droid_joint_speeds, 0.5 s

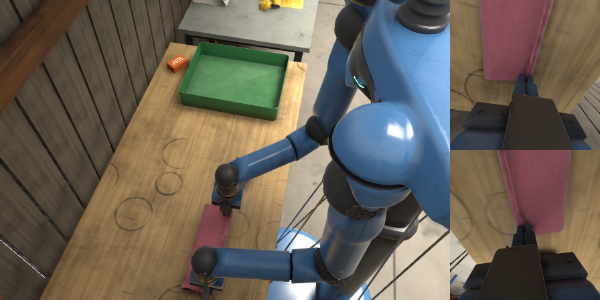R joints -37 -2 89 0 -87 -53, 348 -13 34, 0 0 -100, 100 0 0, 6. L joints 8 -13 99 0 -87 -97, 349 250 34, 0 0 -100, -100 0 0, 6. Torso joints 812. Base. Camera 223 586 1222, 13 -58 -81, -98 -21 0

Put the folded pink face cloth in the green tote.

[-0.05, -0.06, 0.06, 0.00, 0.00, 0.05, 0.44, 0.01, -0.07, 0.06, 0.00, 0.01, -0.01, 0.44, 0.000, 0.000, 0.000, 0.000]
